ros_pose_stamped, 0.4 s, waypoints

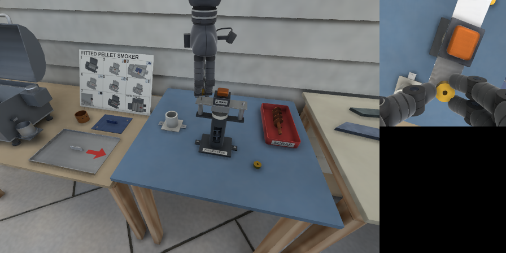R 600 180 241, 0 -1 -100, -90 -43 0, 14, tips 0 -19 176, 15 17 178, -15 18 177. Base. Camera 134 30 507, 70 28 -65, 37 -93 0
pose: {position: {x: 0.6001, y: 0.1798, z: 0.2405}, orientation: {x: 0.847, y: -0.532, z: 0.003, w: 0.003}}
gripper: {position: 0.0140}
thumb: {thumb_x: 0.0000, thumb_y: -0.0193, thumb_z: 0.1761}
index: {index_x: 0.0152, index_y: 0.0166, index_z: 0.1780}
middle: {middle_x: -0.0152, middle_y: 0.0178, middle_z: 0.1772}
base: {forward: 0.0000, left: 0.0000, turn_left: 0.000}

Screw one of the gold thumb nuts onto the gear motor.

pose: {position: {x: 0.6005, y: 0.1802, z: 0.2371}, orientation: {x: 0.847, y: -0.532, z: 0.001, w: 0.003}}
gripper: {position: 0.0000}
thumb: {thumb_x: 0.0000, thumb_y: -0.0088, thumb_z: 0.1723}
index: {index_x: 0.0152, index_y: 0.0074, index_z: 0.1749}
middle: {middle_x: -0.0152, middle_y: 0.0107, middle_z: 0.1747}
